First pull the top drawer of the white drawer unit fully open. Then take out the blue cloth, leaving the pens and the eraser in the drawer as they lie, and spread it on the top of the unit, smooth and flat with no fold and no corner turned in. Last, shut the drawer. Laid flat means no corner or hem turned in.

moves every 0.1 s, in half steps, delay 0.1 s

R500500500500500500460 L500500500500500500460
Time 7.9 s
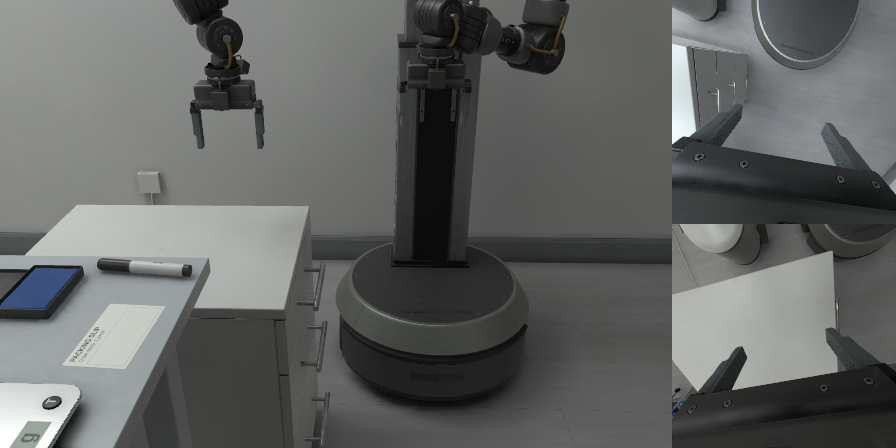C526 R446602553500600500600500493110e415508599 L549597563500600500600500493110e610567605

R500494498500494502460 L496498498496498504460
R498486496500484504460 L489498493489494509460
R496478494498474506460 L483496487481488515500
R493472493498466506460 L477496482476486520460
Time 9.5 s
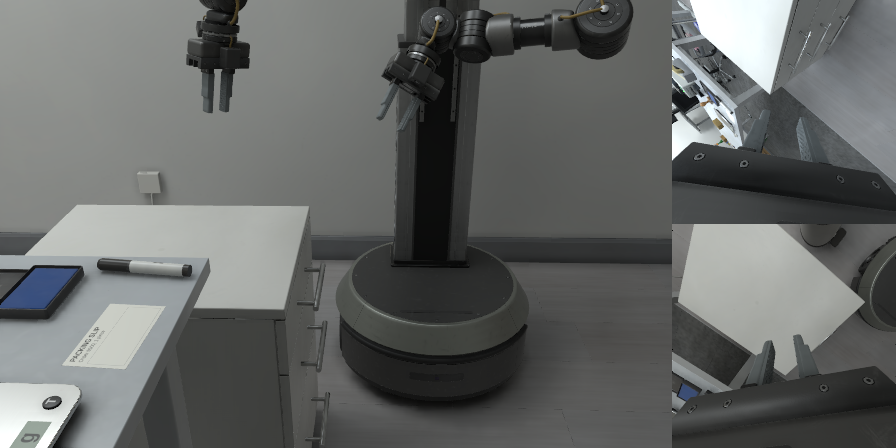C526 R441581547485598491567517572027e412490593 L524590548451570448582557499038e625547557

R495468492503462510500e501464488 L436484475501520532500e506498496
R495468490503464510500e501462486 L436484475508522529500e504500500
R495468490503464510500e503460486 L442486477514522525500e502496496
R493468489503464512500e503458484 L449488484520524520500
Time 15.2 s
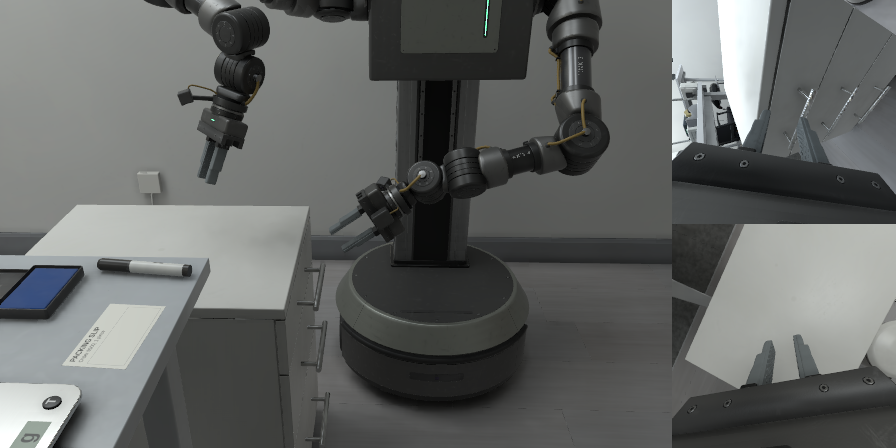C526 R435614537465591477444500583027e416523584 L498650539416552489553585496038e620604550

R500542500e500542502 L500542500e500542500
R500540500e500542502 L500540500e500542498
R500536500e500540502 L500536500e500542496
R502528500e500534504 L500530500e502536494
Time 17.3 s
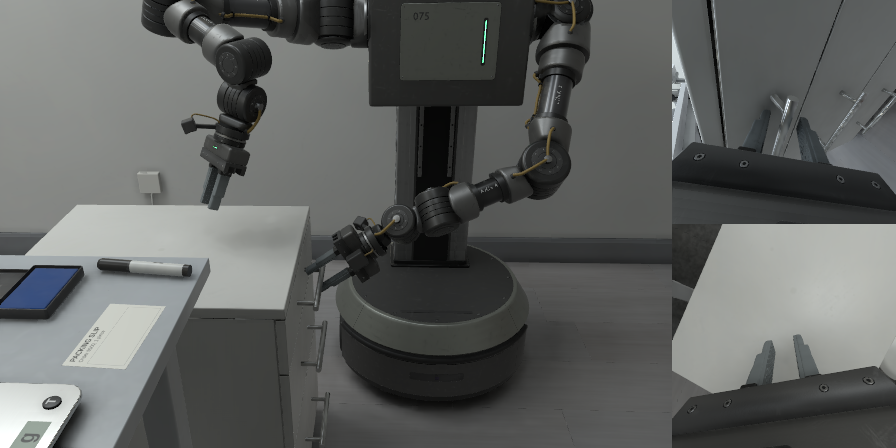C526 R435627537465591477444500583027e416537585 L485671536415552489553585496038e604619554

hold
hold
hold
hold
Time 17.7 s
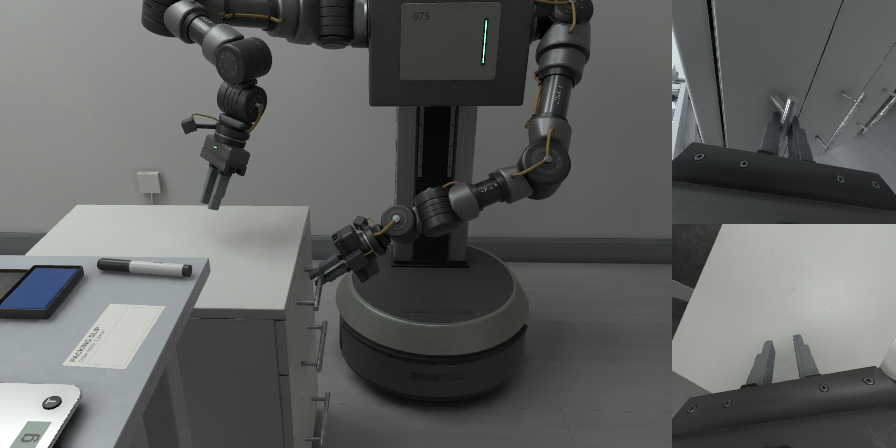C526 R435627537465591477444500583027e416537585 L485671536415552489553585496011e604619554

hold
L504500500
L526500498
L552500496e555504484
L587500493e588506479
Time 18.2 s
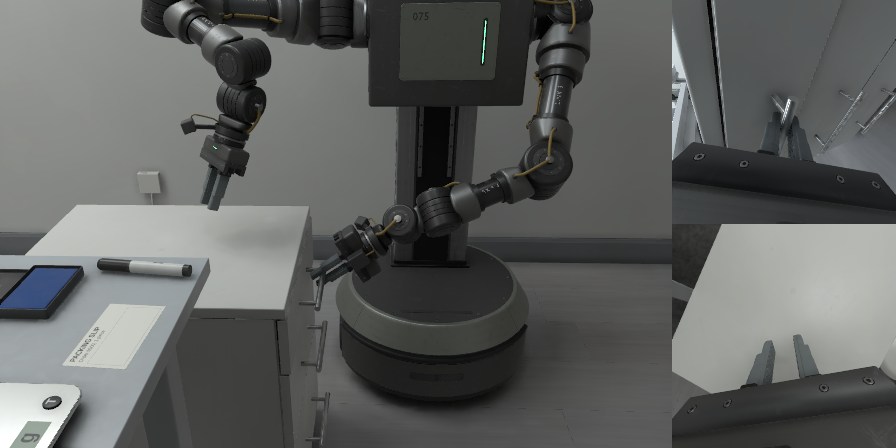C526 R434627537465591477445500583027e416537585 L487671536415552489553585496011e605619553

L611500493e610506481
L617500491e615502489
L611500493e609498495
L611500493e608494499
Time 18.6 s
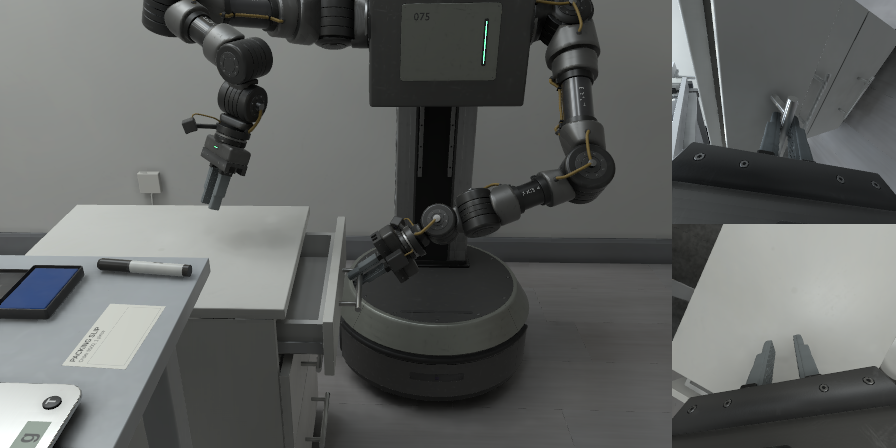C526 R435627537465591477444500583027e416537584 L508671534416552488553585496011e625620550

L613500493e606488503
L613500493e604484506
L615500493e604480510
L613500493e601478514
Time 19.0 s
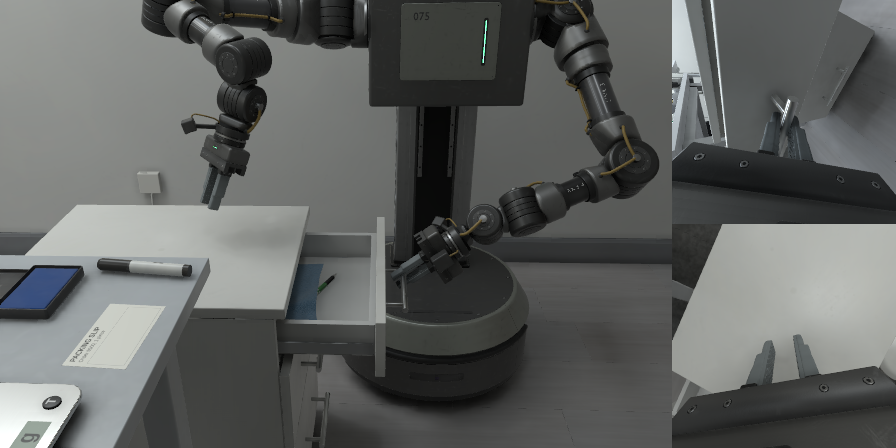C526 R435627537465591477445500583027e416537585 L531671532416552488553585496011e647618551

L613500493e597474518
L613500493e593470522
L613500493e588466523
L613500493
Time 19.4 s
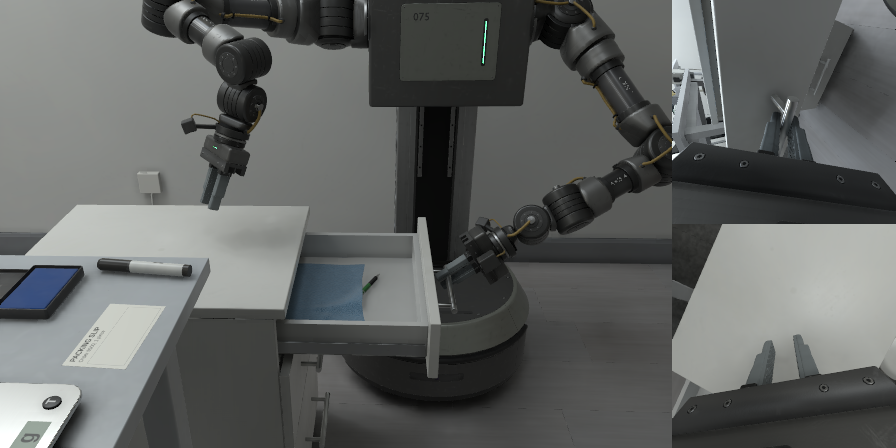C526 R435627537465591477444500583027e416537585 L554671531415552488553585496011e667613555

L613500493
L613500493
L609500493
L599500494e558462527
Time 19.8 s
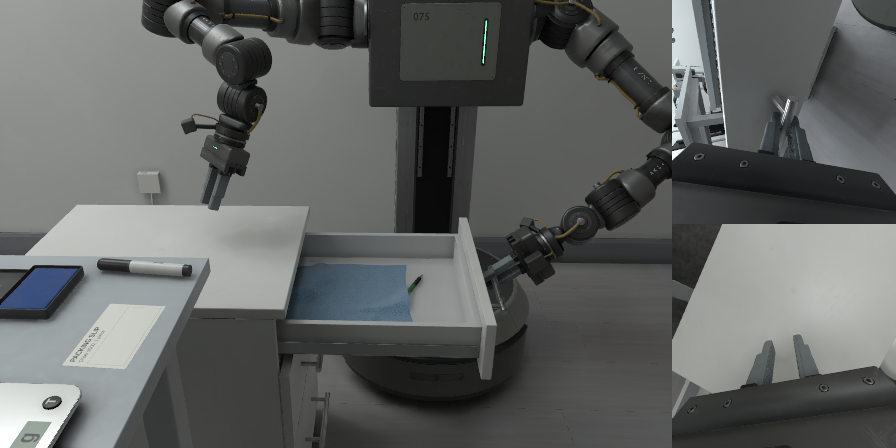C526 R435627537465591477444500583027e416537585 L577671529415552489552585496011e684606561

L587500495e546464522
L567500495e535472517
L546500498
L534500499
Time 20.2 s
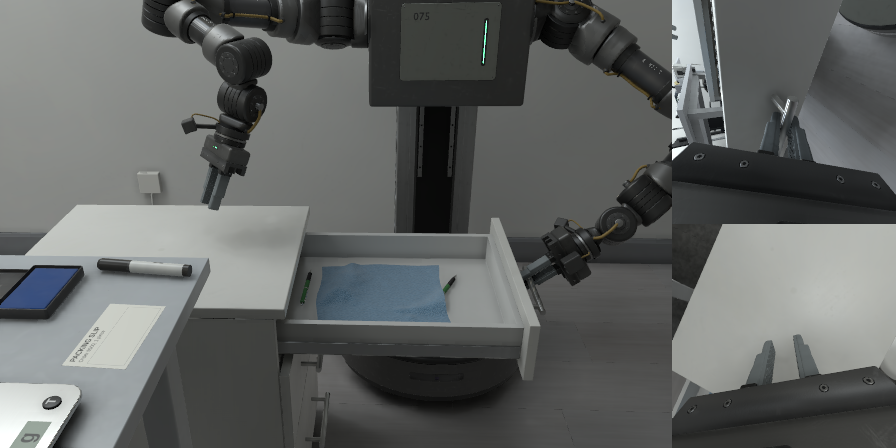C526 R435627537465591477444500583027e416537585 L593671528415552489552585496011e694599566

L528500498
L528500498
L526500500
L518500499
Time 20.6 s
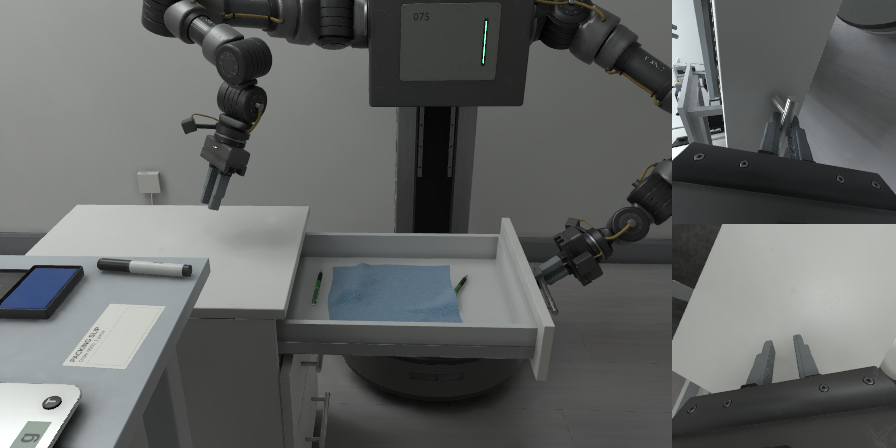C526 R435627537465591477444500583027e416537585 L598671527415552489552585496011e697597568

hold
hold
R502498500
hold
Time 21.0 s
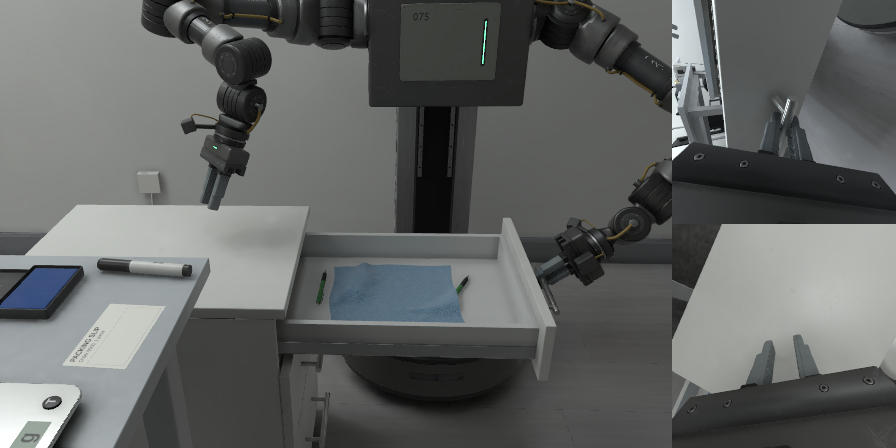C526 R435627537465591477445500583027e416537585 L598671527415552489552585496011e697597569

R517500491 L512500499500500500524
R542504475
R568508457 L522488502500500502500
R585510443e578472400 L542464505501500510500
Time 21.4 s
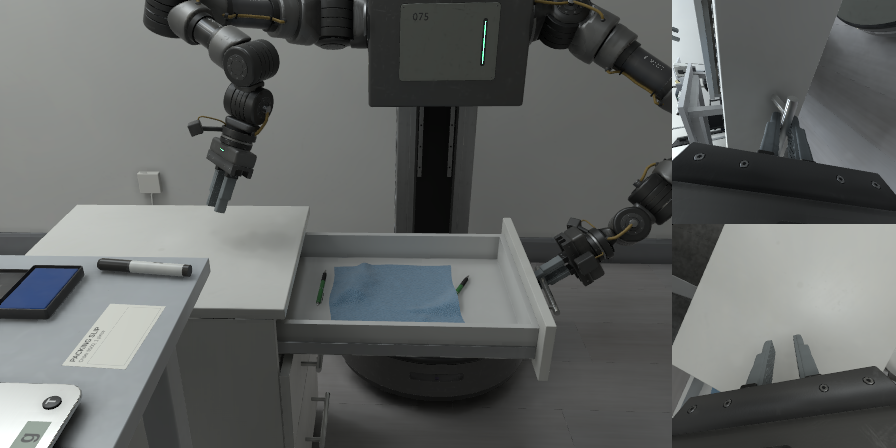C526 R440628534465591477444500583027e419537580 L598671527415552489552585496011e697597569

R595510437e593472395 L548428504501500514500
R597504440e594484405 L536388499499498514500
R597508442e591500417 L496384496497500510500
R593516437e592504427 L466402497498504506500
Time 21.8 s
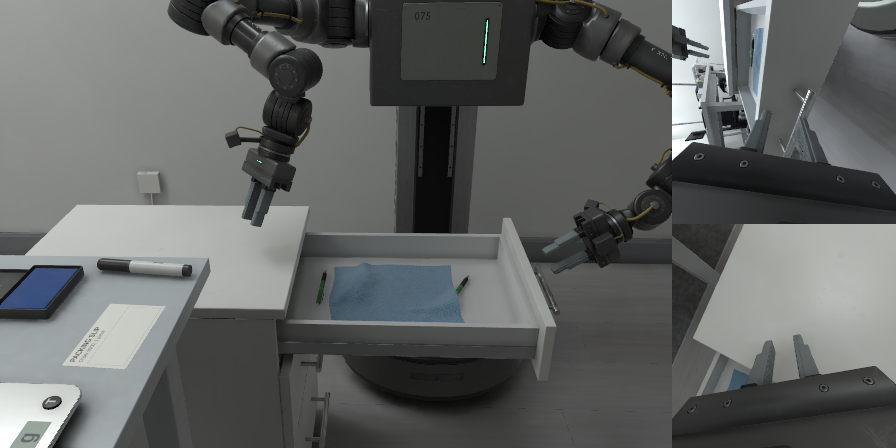C526 R460629521464590476444500583027e437533559 L605656528411544489545589496035e704590573

R591516437e594506435 L452426500490512501491
R595512437 L447452508480518494500
R595510437 L443474511475522490500
R595514437 L437488515471524488500
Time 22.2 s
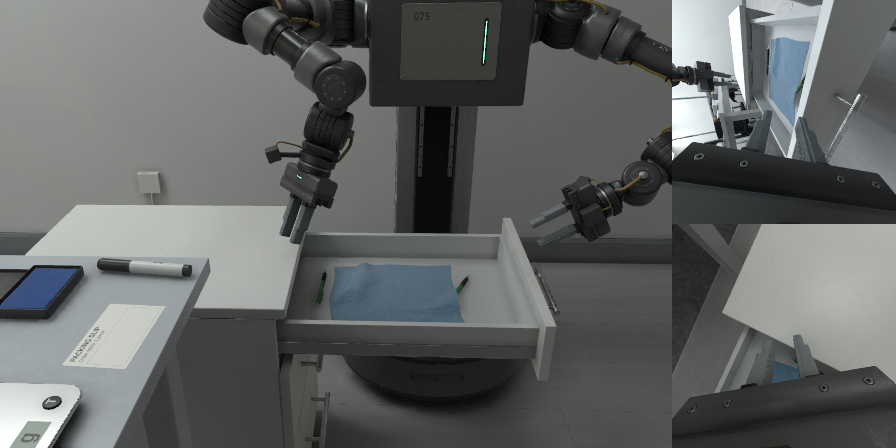C526 R479633508464591477445499583027e457534545 L595642529411545493545588484027e704586570

R589528441 L434494517471524488500
R576554450 L434496517471524488500
R553582464 L432494517471524490500e452502446
R526602482498498500500 L430496516473526490500
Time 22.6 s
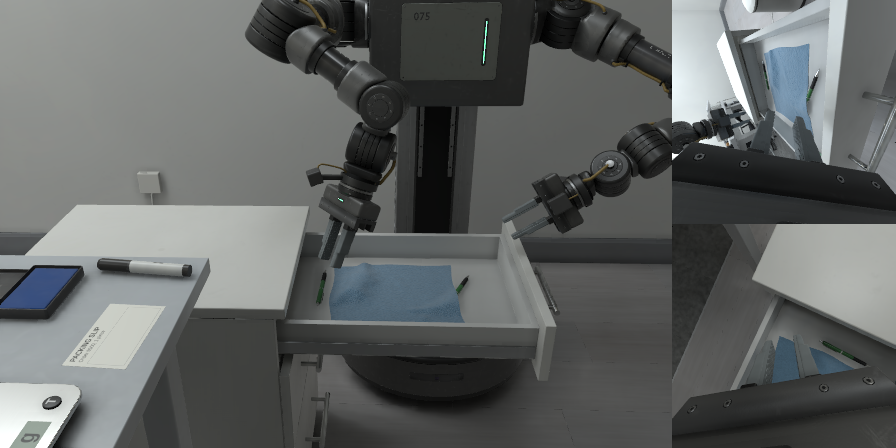C526 R496641497465591477445499583027e476541537 L582641532414551498547578458026e697587561

R506602495 L432498517475526492500
R498588500e514562497 L432498517475526492500
R498560500e512540499 L432500517473528492500
L433500515473528490500
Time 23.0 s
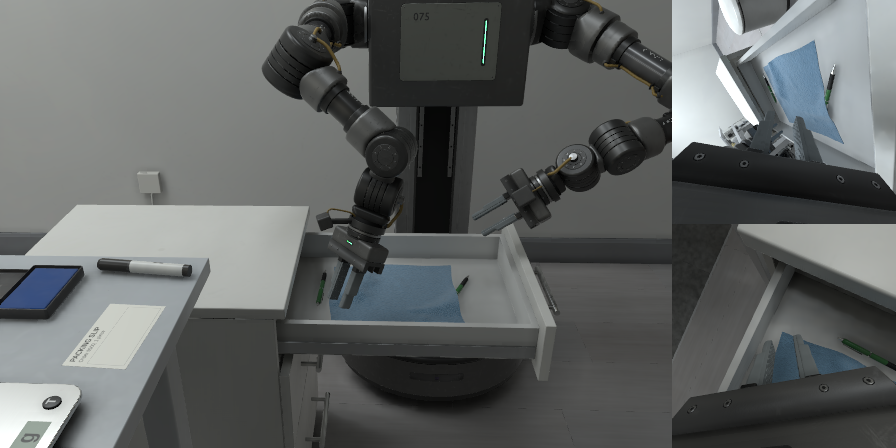C526 R498660495465591477444500583027e483557534 L567640535417556503542565436026e686588550

R500506502 L434502517475528492500
L434502517475528492500
L432504517474528494500
L433504515476528494500
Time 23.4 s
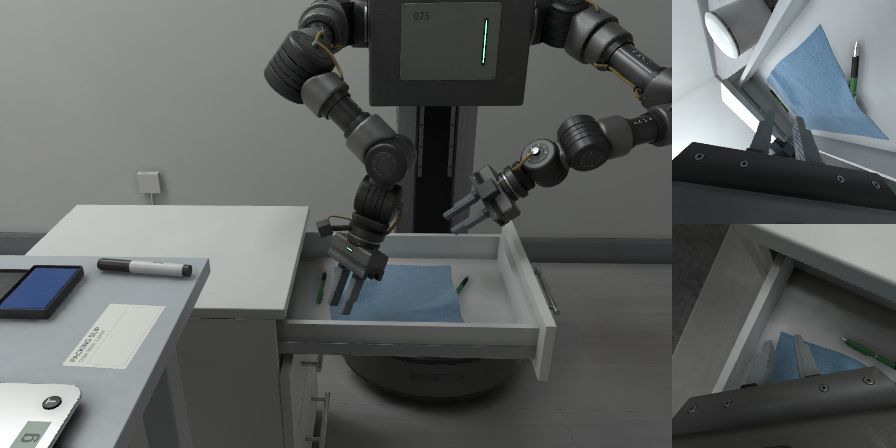C526 R498662495465591476444500583027e483559534 L554641538422562508530549418026e671588540

L432506517476530494500e417488461
L434506517476530494500e417486465
L434508517476530494500e414484469
L434508517476530494500
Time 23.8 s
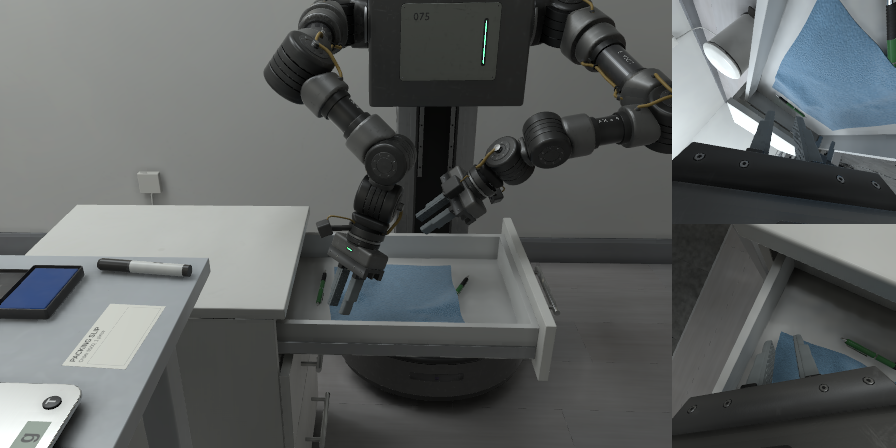C526 R498662495465591476444500583027e483559534 L541642541426566513515535407026e654586533

L433508515476532496500
L434510517478532496500
L435512515480532498500
L434514517480532498500
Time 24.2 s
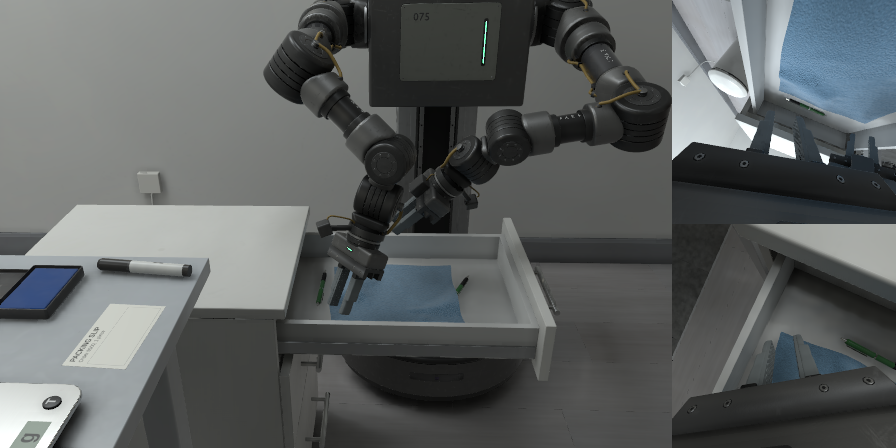C526 R498662495465591476444500583027e483559534 L528644545432571518494519402026e636584528

L436518517480534498500
L437522513480534498500e409482503
L433534513482528499500e405492510
L429550512488518497500e410510521
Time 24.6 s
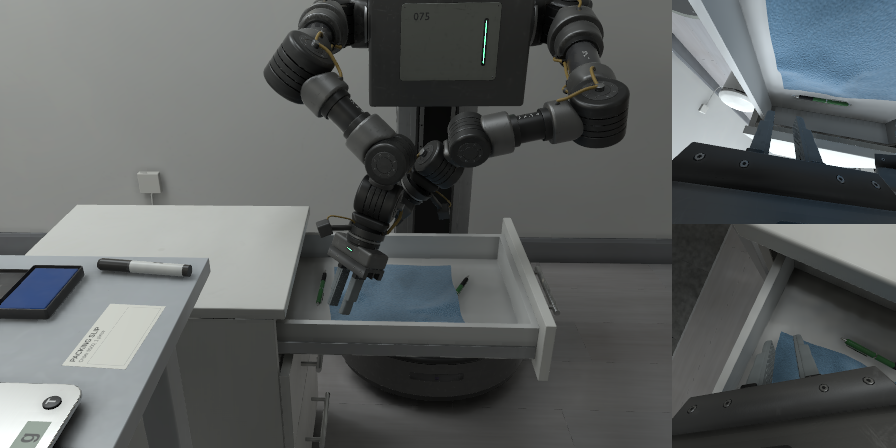C526 R498662495465591476444500583027e483559534 L513649548439575524468504405026e618581528

L433558511494510500500e418528527
L443556505
L464542503
L484522503
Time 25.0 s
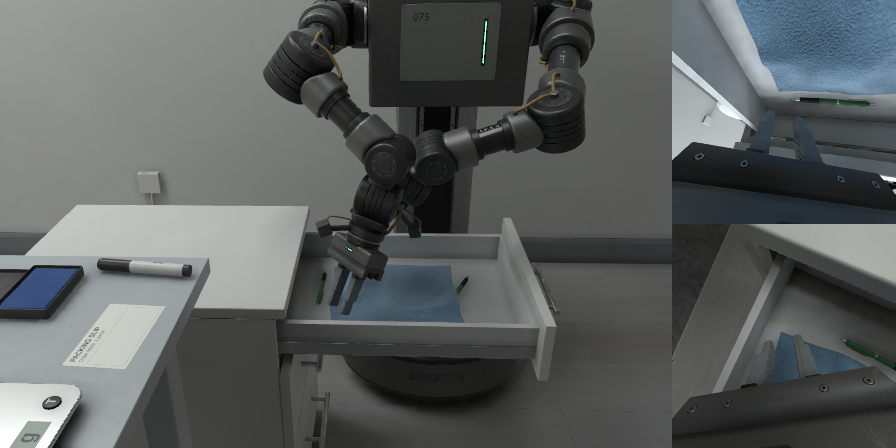C526 R498662495465591476444500583027e483559534 L500660550441577525461500408026e601585533

hold
hold
R500522500 L500522500
R500542500e504540502 L500544500
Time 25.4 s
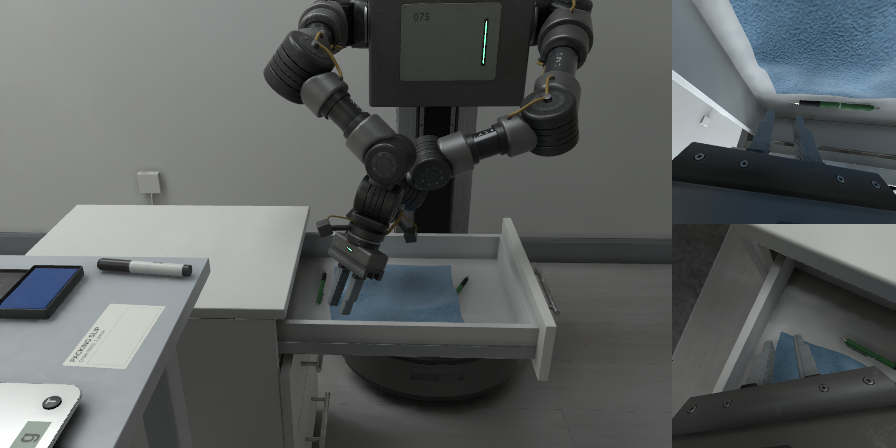C526 R498662495465591476444500583027e483559534 L499662550440576525462500408026e599587534

R500550500e498552506 L500550500
R500542500 L500542500
R500532502 L498530502
R502522502 L500522500
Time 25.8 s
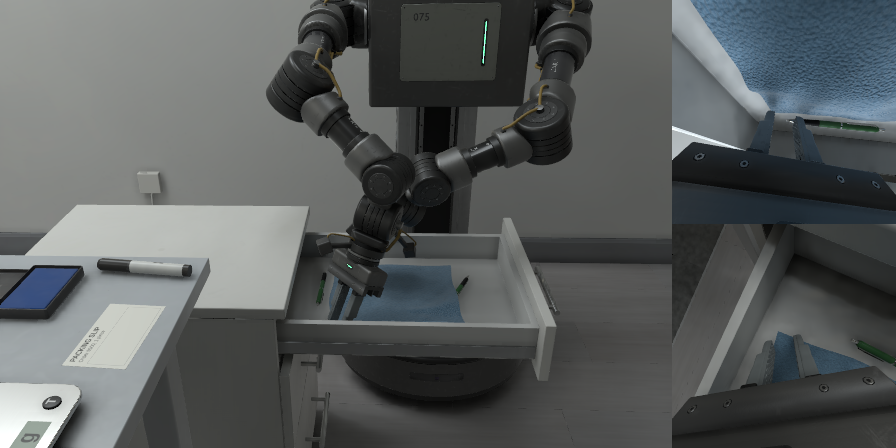C526 R498671495465591476444500583027e483567535 L498671550440576525462500408026e597592537

R501512508 L501514488
R501508516 L502510480
R499508514 L501510482
hold
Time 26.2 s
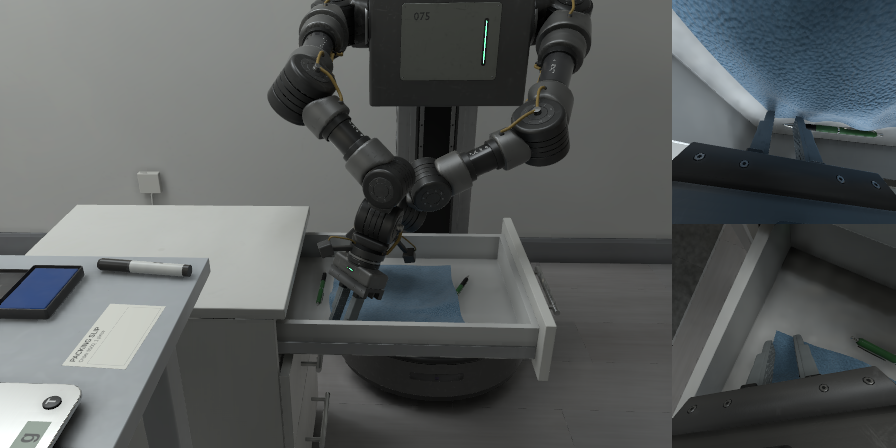C526 R498673497465590476444500583027e484570536 L498672548440576525462500408026e596593538

R498508504502500498490 L502510496498498498490
R498508504502500498490 L504510496498498498490
R498508502502500500490 L502510496500500496490
R500508502500500500491 L502510496500500496490
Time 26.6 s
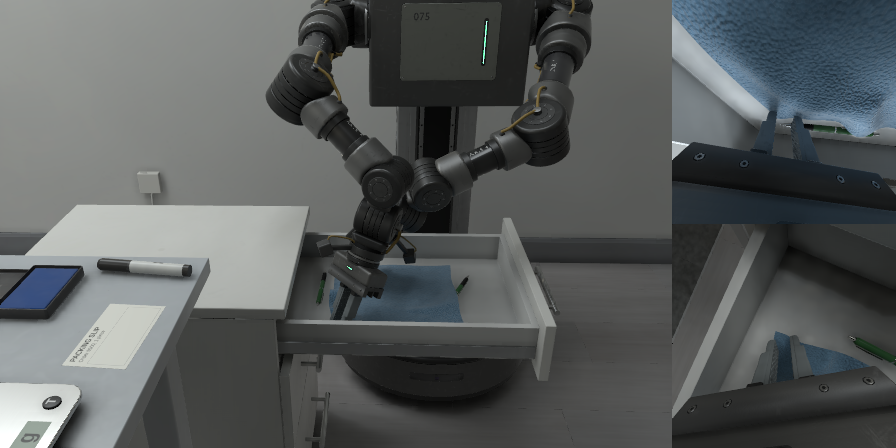C526 R498673498465590476444500583017e483569536 L498672548440576524462500407017e596593538

R500508502500500498491 L502510498500500498492
R498508502502500498500 L502510498500498498493
R498508500502500500495
hold
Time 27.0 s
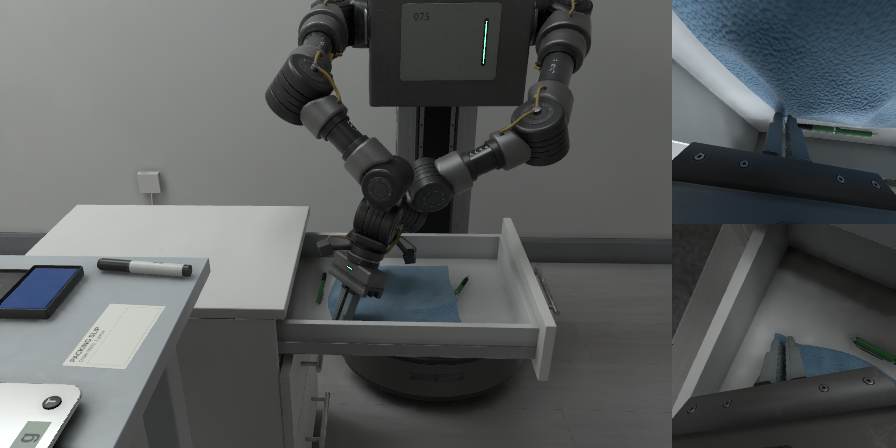C526 R498673498465591476444500583002e483569536 L498672547440576524462500407006e596593538

L502510500500500498495
hold
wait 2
R500498502 L504500498
R500478504 L504480496
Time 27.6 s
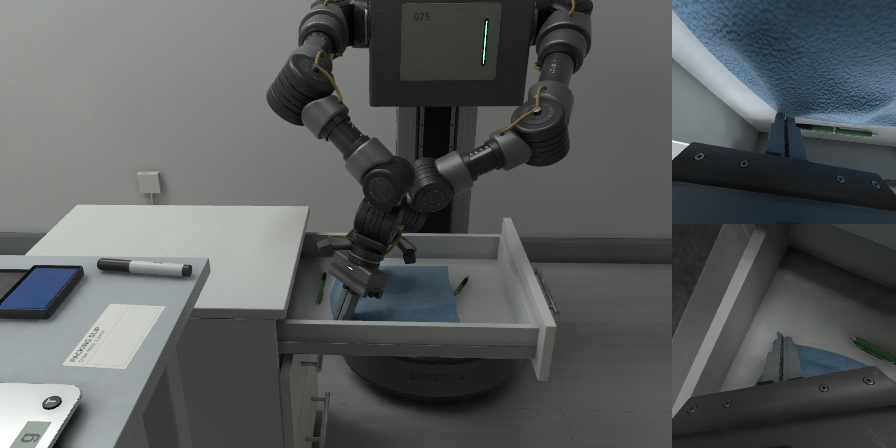C526 R498673498465590476444500583002e483569536 L498672547440576524462500407002e596593538

R504450502 L504452496
R510426501 L508426499e518450473
R514420501 L514420499
R512424499 L514424499
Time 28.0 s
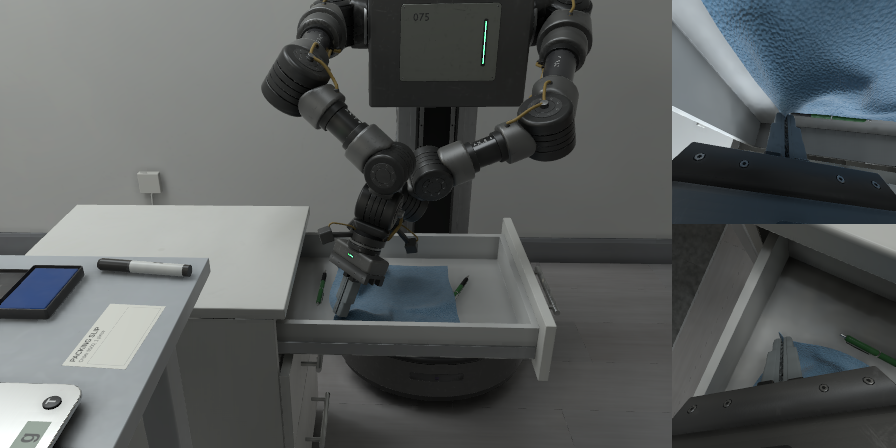C526 R499664498465591476444500583002e481563535 L499664547440577524463500407002e599588535

R510446499 L510448499
R504474500 L504474500
hold
hold
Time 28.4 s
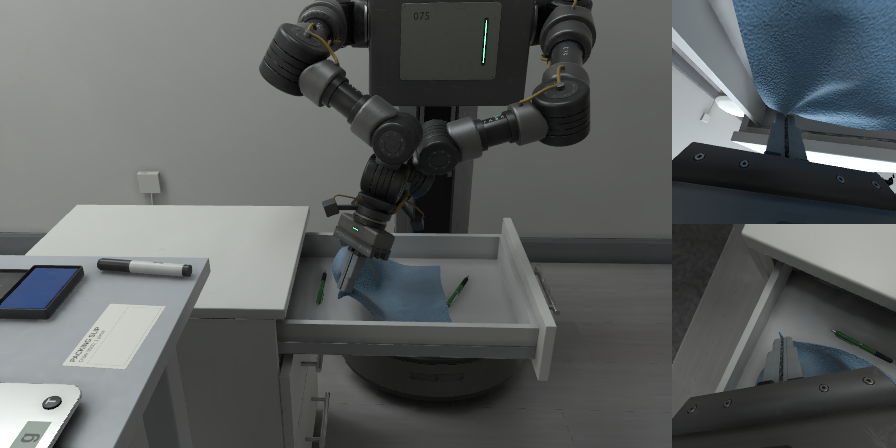C526 R501653498465591476444500583002e481555535 L501653546441577524463500407002e602581531

R500500500
hold
R498496502 L500496502
R483478507500504500500e488472503 L489476507500500504500e500498498
R465454515500506500500e477442506 L477454514502500506500e496480496
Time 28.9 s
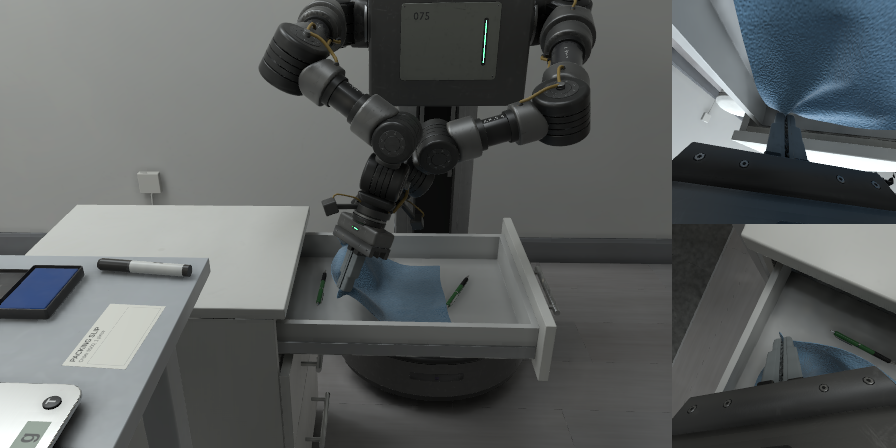C526 R500652498465591476444500583002e481555535 L501652547440576524463500407002e602581531

R450434522500508502500e467428511 L466436519503500508500
R442426527498510502500e465418517 L460428525505502510500
R431438531498516502500e454430522 L454440524505502512500
R421452532500520502500e446452526 L452454524505500512500
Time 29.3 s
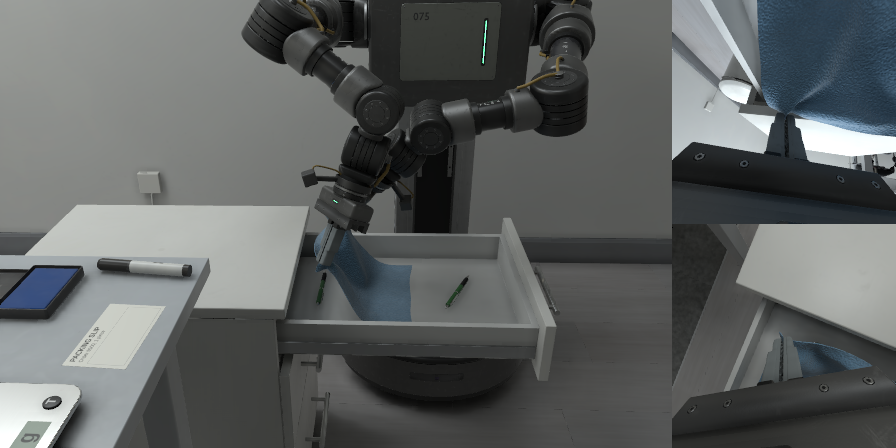C526 R491641502463590477448500586002e475541537 L495641550436573526462500407002e600576531

R409476535502524502500e436478527 L452474522505500512500
R403494536500528502500 L454490520505500512500
R405504536500528504500 L458502519505500510500
R405506536500530504500 L458508519503500510500
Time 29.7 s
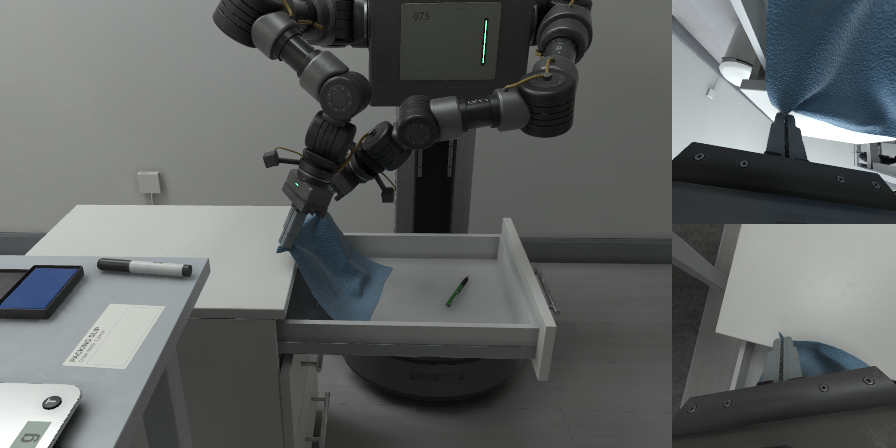C526 R471635510458589484465500594002e462535543 L484635555430565529462500408002e595577533

R406512541500532502500 L461512517503500510500
R408518545500534502500 L463518515503498508500
R412524547500534502500e452516528 L465526513504498506500
R418526548500534502500 L469530512502500506500
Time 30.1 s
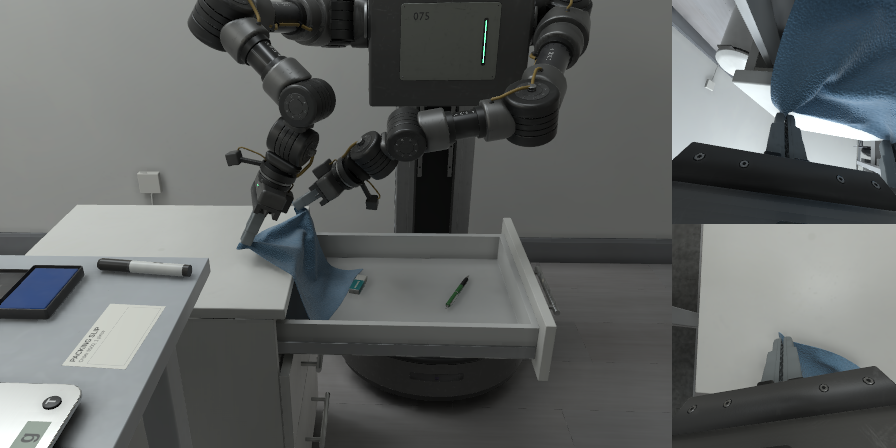C526 R452638519454589494488500599002e449538549 L476638559426560531462500407002e590583537

R435522541500530502500 L477528508
R447518534500524502500 L484524505500500502500
R464508523500516500500 L488524505
R477502516500510500500 L490522501500500502530
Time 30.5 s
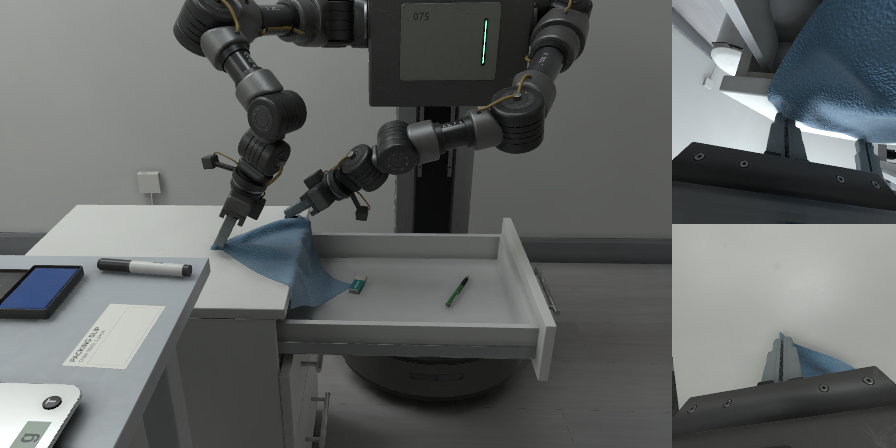C526 R439642527453588503507500600002e441541554 L472643560425558531462500408002e585587541

R489500507500506500500 L494514500
L500512500
hold
hold
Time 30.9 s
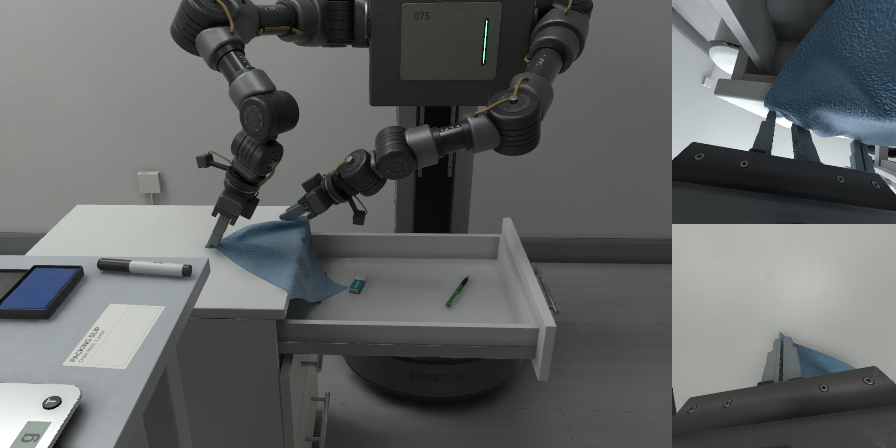C526 R437642528453588505511500599002e438541556 L470645560424556531462499408023e584589542

hold
L504508498
L506492498
R496500500 L514474497
R474500502 L534462497500498498500
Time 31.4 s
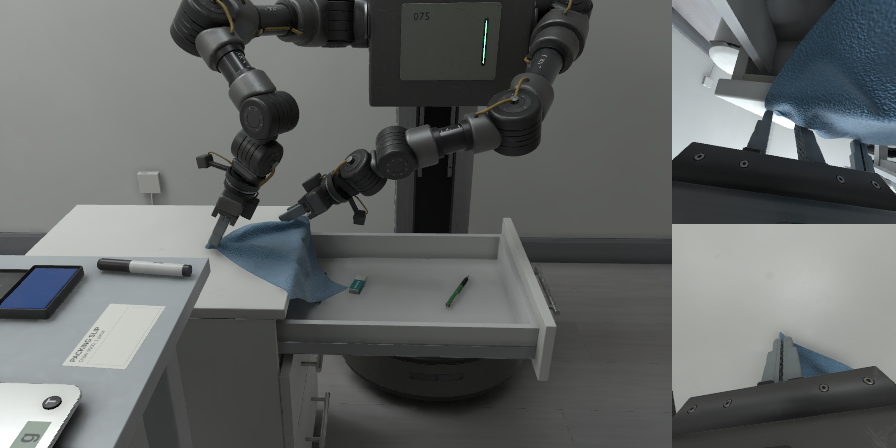C526 R437643528453588505511500599002e438541556 L471644560424557531462500408032e585589542

R450498504500502502500 L561466495500496498500
R427500506 L587480495500490498500e591502461
R415502507500502502500 L603494494500484500500e609510465
R409502509500504502500 L611500493500482500500e617514471
